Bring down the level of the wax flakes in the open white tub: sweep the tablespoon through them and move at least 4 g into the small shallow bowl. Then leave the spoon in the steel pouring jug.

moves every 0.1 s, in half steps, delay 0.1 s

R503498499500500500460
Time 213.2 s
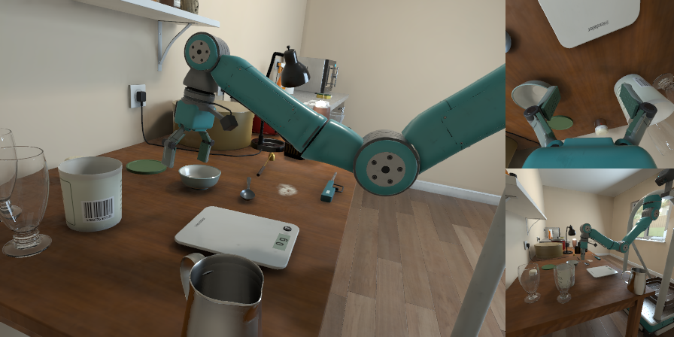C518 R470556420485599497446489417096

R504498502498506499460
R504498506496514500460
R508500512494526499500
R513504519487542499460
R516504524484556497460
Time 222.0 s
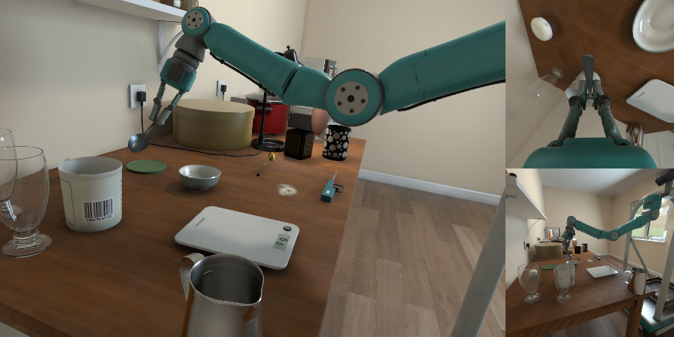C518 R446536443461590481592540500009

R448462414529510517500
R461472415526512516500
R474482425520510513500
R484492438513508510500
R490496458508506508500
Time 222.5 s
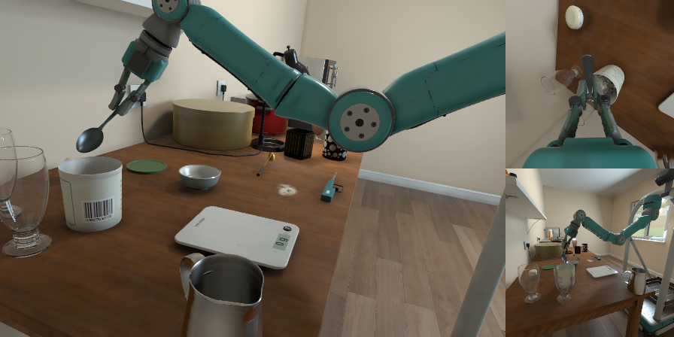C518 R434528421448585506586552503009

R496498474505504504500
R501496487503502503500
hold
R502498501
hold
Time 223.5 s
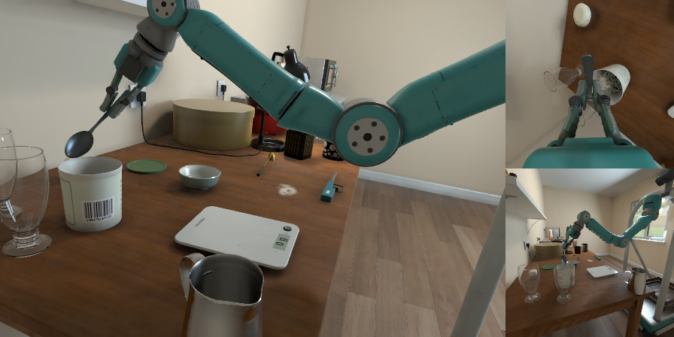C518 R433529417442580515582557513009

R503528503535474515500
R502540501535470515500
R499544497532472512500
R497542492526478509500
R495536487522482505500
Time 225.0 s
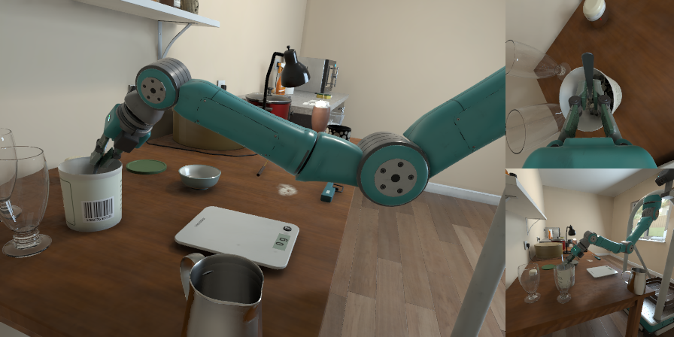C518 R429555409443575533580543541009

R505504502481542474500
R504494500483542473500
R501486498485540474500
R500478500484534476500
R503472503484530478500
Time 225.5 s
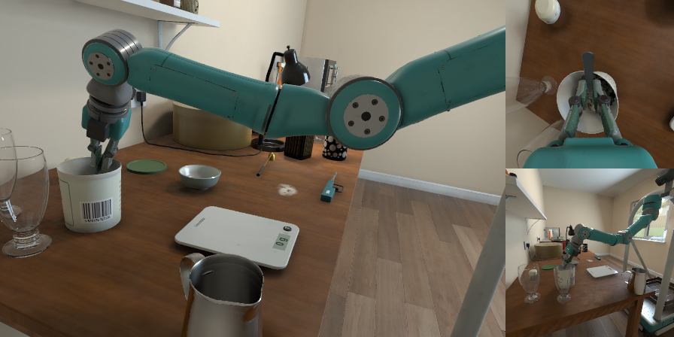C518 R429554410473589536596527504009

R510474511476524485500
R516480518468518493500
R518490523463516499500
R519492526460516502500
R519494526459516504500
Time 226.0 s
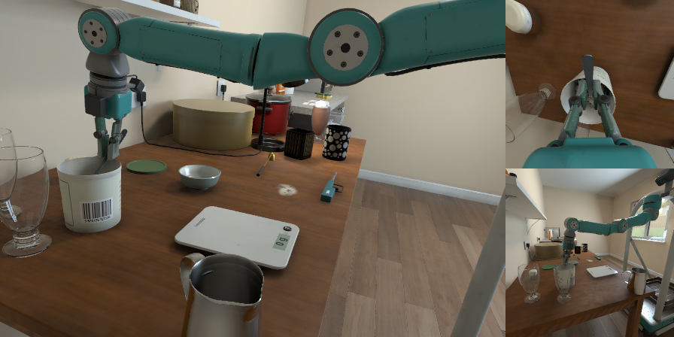C518 R432550414488598514596515479009

R518492523461518505500
R518494519459518504500
R516498518456518507500
R516500518455516508500
R516502514454512510500
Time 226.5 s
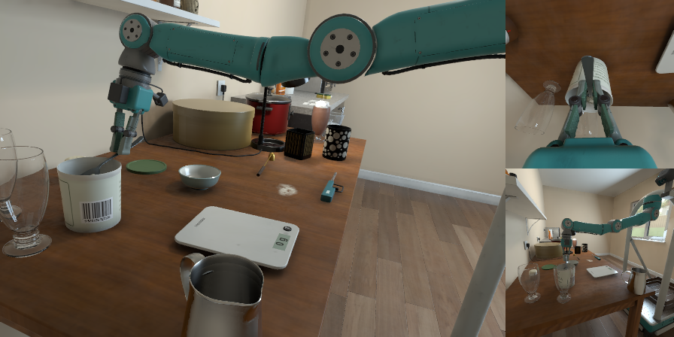C518 R436550420482596478590507458009

R514494508457510514500
R512488503461508514500
R509484500471504511500
R507482499483502508500
R505490498492500503500
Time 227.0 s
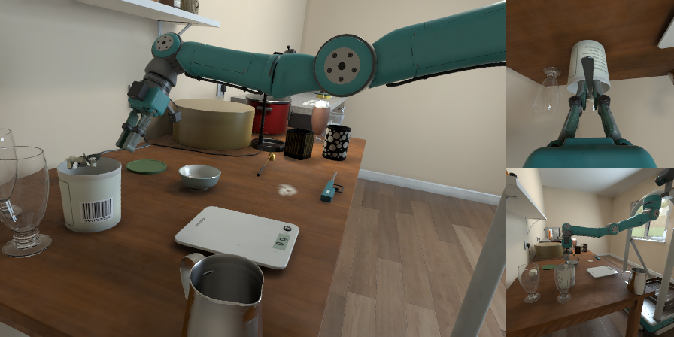C518 R438548421470581449587500450009

R503494499
hold
hold
hold
R503496499
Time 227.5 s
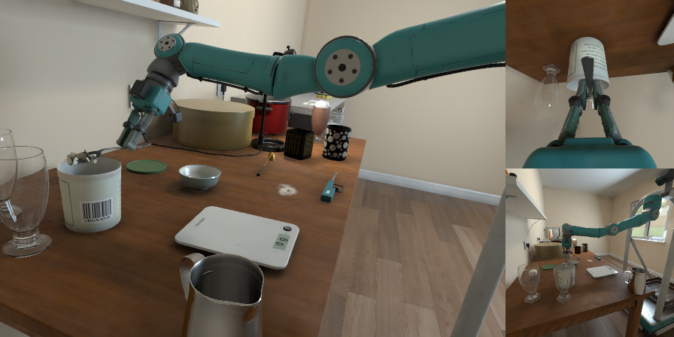C518 R438547421470580447587500450009

hold
R504496500
hold
hold
hold
R507494503499500502500
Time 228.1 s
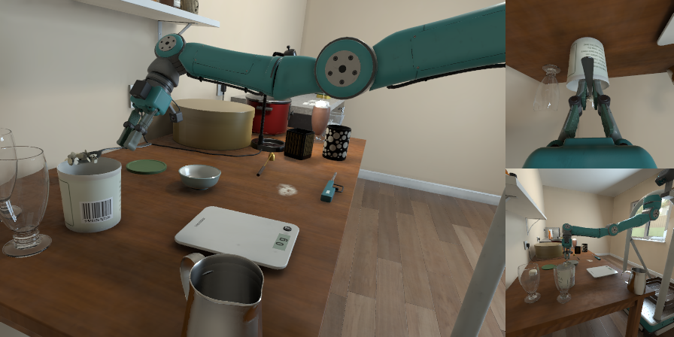C518 R438547421470580447587500450009

R513492510497502503500
R521492522495502502500
R529492534495502502500
R541490551494502504500
R550494559494504504500
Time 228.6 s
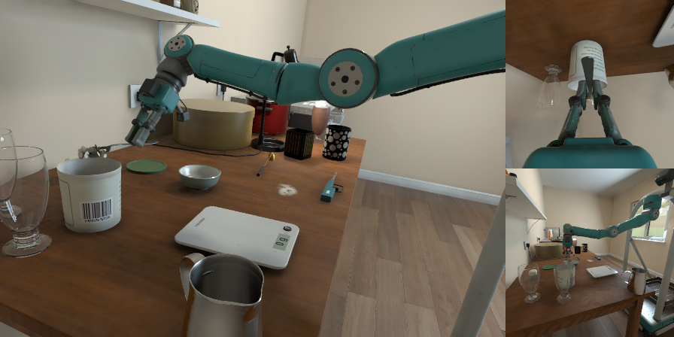C518 R442546426468578446586500449009

R555500568494504504500
R560506572495504502500
R561510575497504501500
R561514575500504500500
R559518574500504500500
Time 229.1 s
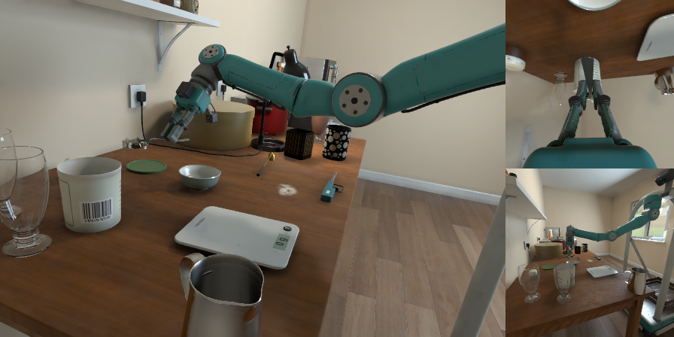C518 R458547445463574444584500446009

R559520574501504498500
R559520574503504497500
R559524574506504496500
R558528572510504493500
R557528569512504492500
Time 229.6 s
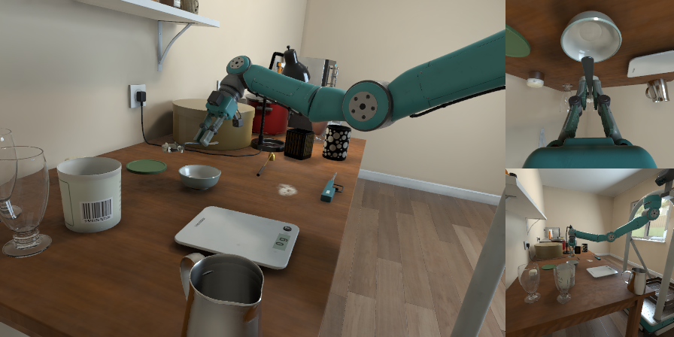C518 R476554469463577448581500442009

R551524562515504491500
R541520551519504491500
R522510529530500496500
R504500511540494503500
R495492498547488512500
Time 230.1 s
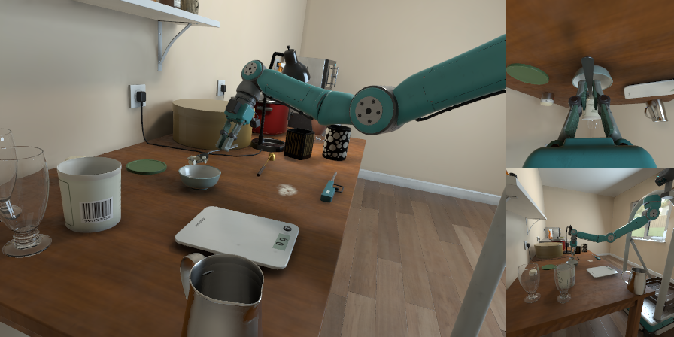C518 R486560482466586463580505440009

R492488494549482522500
R494488493551476527500
R494488493550472531500
R496488494547468536500
R498490495544466539500
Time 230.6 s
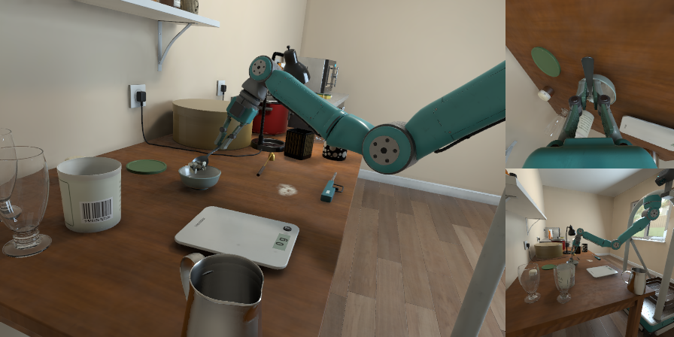C518 R484558482452588498583545468009

R500492496541466540500
R500494496540464539500
R502494496539462541500
R502494496538460543500
R503494499536460542500
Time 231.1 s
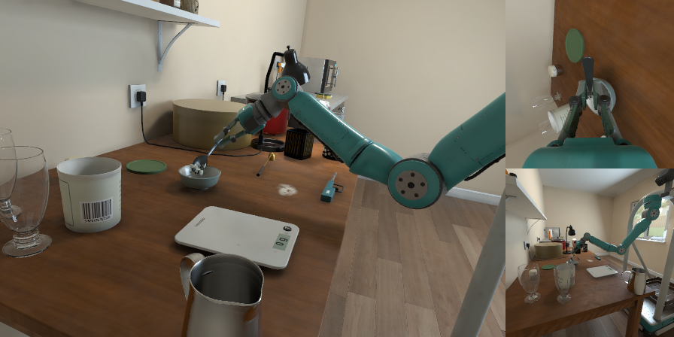C518 R484557480422563507563575519009

R503496499534462541500
R505498498532464541500
R505498498530466537500
R505498498524470530500
R504496500518476523500
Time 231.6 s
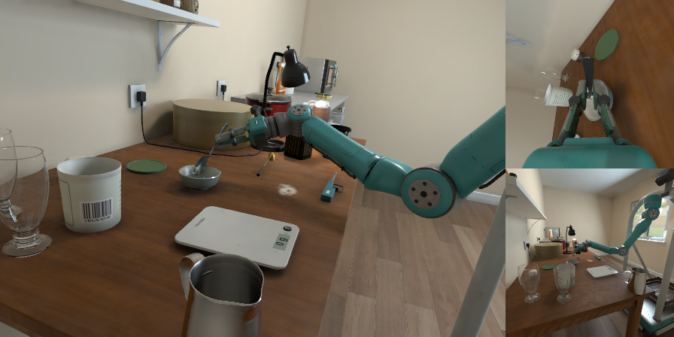C518 R484556480405530490518578560009

R503496499511484514500
R503498499508492508500
hold
R501496498
R499494497497500497500
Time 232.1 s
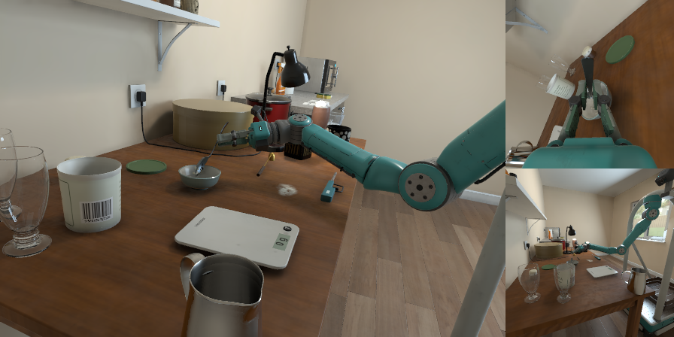C518 R485556480404519481500572570009

R498490495492504492500
R492482492485508485500
R484476486477512479500
R470468478468518473500
R456460472461522470500
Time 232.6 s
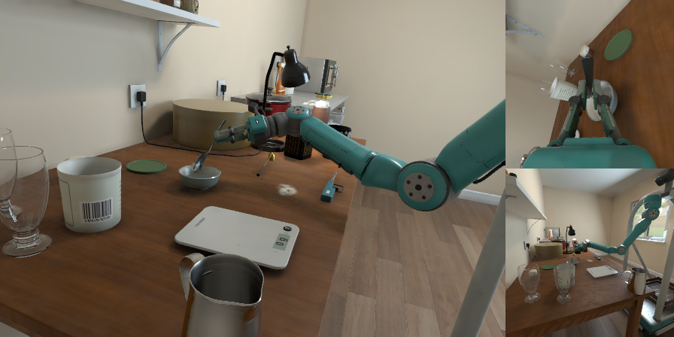C518 R482553479405528483512579560009

R439452460460526467500
R428450451462530468500
R421450441470530469500
R420450434478528471500
R420452428485524474500
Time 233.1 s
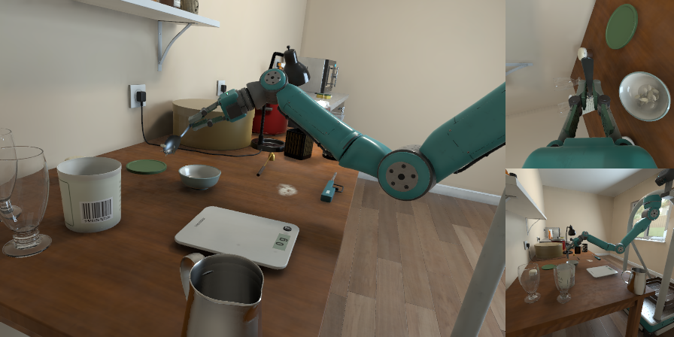C518 R462540465415553494551584520009

R425454421493520475500
R432458416502518475500
R437460409506516476500
R447464402508512477500
R456468397508510477500
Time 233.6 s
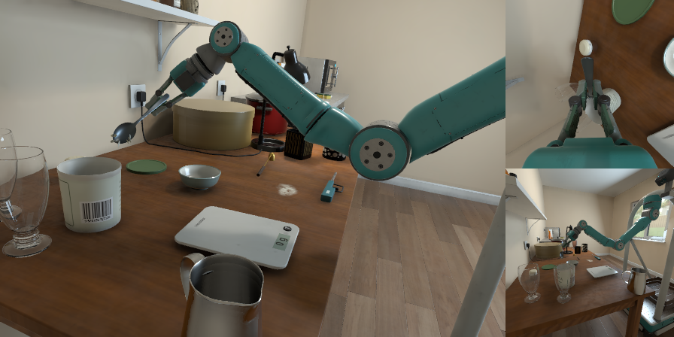C518 R444530445429570506570571508009

R466474398505508478500
R476480402504508480500
R484486417502506486500
R490492434500506489500
R495494456499504493500
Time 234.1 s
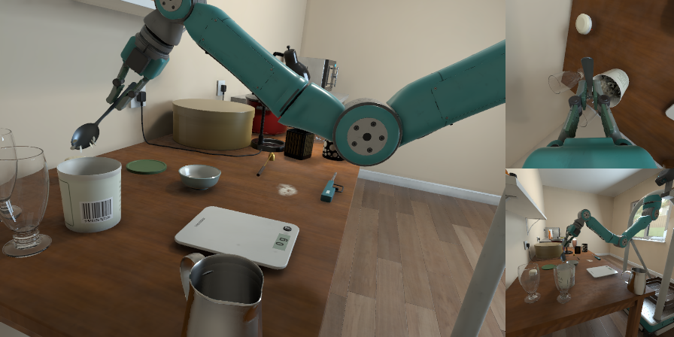C518 R434525418444582515583556504009

R499496473498502495500
R501496487
hold
hold
hold
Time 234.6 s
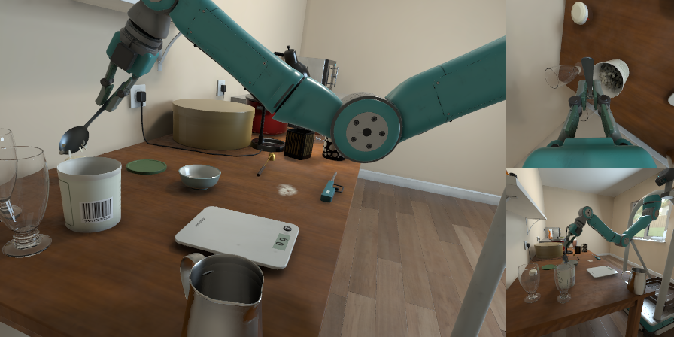C518 R433524411448584516585552502009

hold
hold
R503496503
R502496505
R503496503
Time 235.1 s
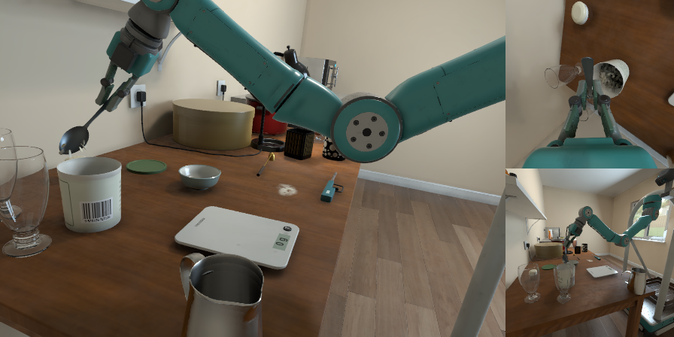C518 R433524412448584516585552502009

hold
hold
R504500502505496502500
R505504504511492505500
R507516510518486508500
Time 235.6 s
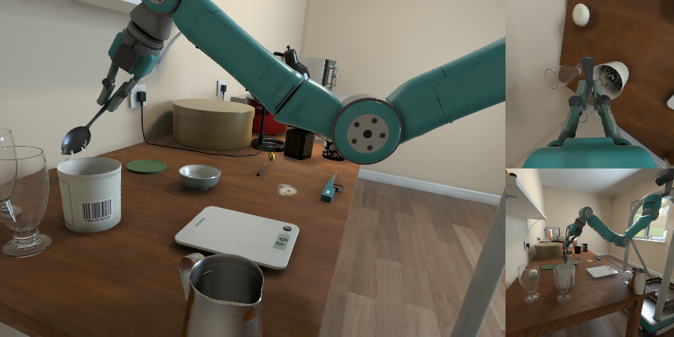C518 R433525412447583517585553506009

R508528512525478509500
R507542510526476509500
R505552504525478509500
R503554499521480507500
R500546496518484504500
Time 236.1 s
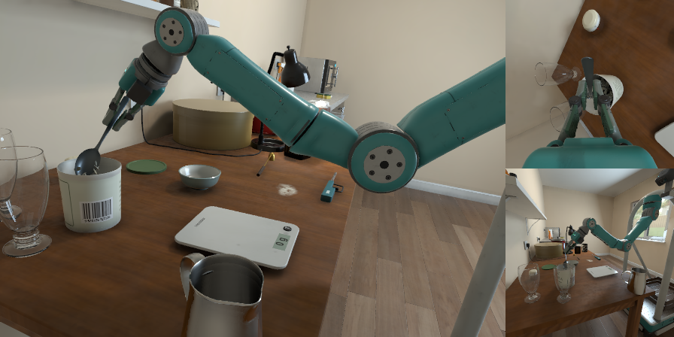C518 R434536414437574523577554534009

R499538493514488502500
R496530489513490501500
R495526487509494500500
R496524485505498498500
R495522487502504496500
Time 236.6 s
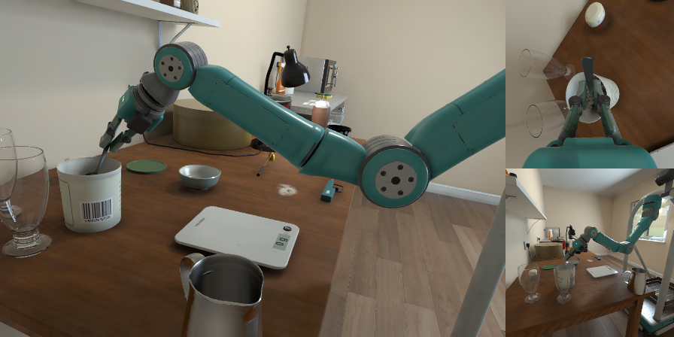C518 R433546412435571526573550547009

R495522487500508496500
R495520487497516492500
R497522488491524490500
R500518491485534485500
R502514495479542482500
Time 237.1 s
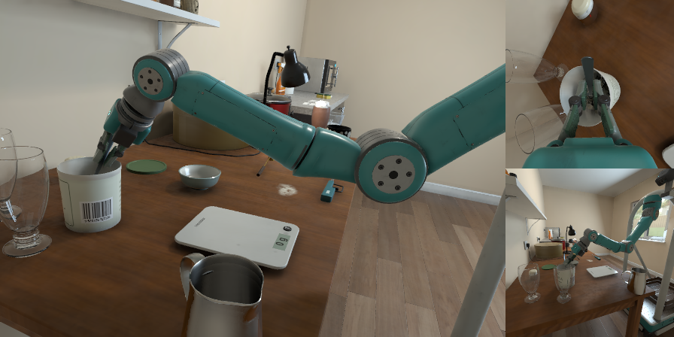C518 R431554408447578532584545529009

R503508497478544481500
R503502499478542480500
R500492500479540478500
R500486500481538479500
R504478502481534479500
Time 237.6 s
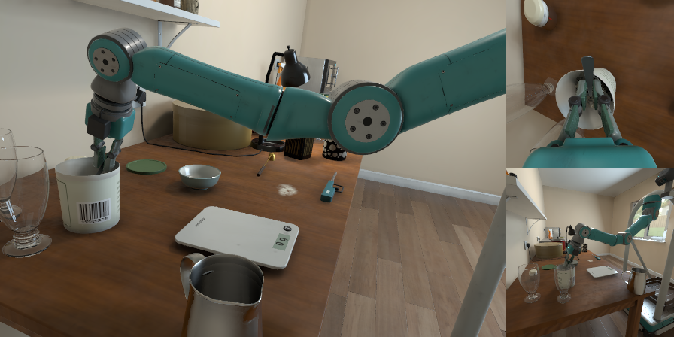C518 R431554408474591532594531488009

R505474504479530482500
R510476513474522491500
R515484520466516498500
R518492528460512502500
R516494529458510506500
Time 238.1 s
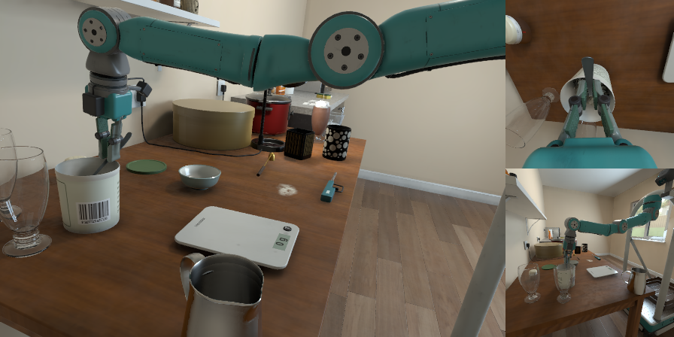C518 R433550411490599511591514461009

R512494527459508508500
R510492526459508508500
R511494525458508510500
R511498525457506514500
R513504521455504517500
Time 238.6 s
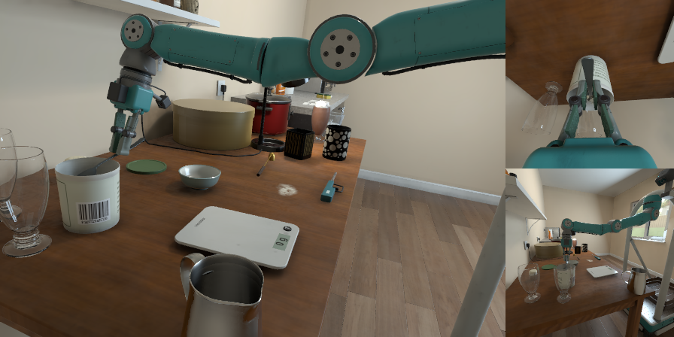C518 R436550419480593470587502450009

R512502516456504520500
R509496509460502522500
R507486505467500520500
R505480502476500516500
R504482500485500509500
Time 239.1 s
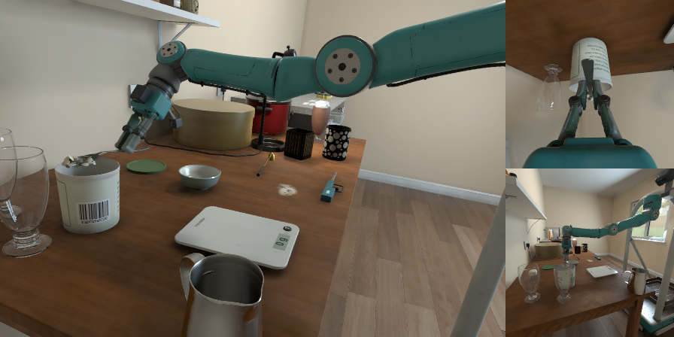C518 R437549422466575443586500448009

R503488499494500504500
R503494499
R503498499499500502500
hold
hold
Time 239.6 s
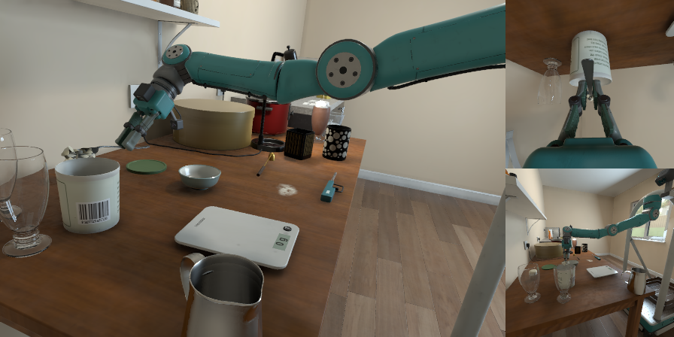C518 R437547422464571440585500448009

R503496499
hold
R503496497
R502496495
hold
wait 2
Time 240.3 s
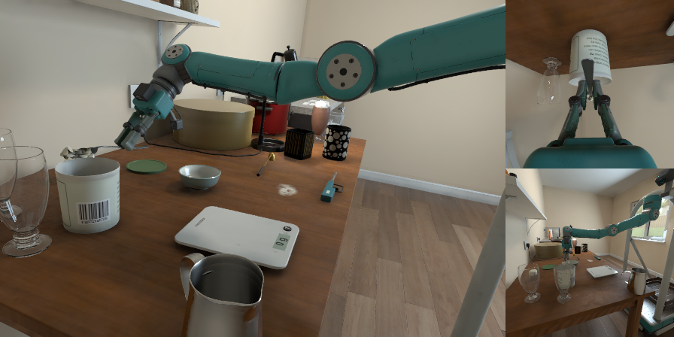C518 R437547421464571440586500448009

R508496506
R514494513
R523492523
R529490534500500500500
R539492550
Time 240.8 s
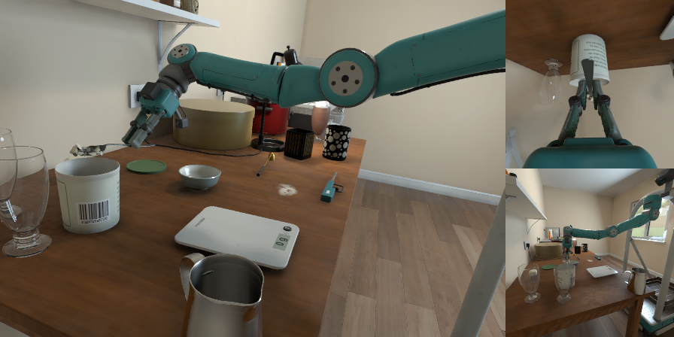C518 R441546425463571440585500448009

R550496561501500498500
R554502570
R558506576503500499500
R560510577
R558512576503500497500
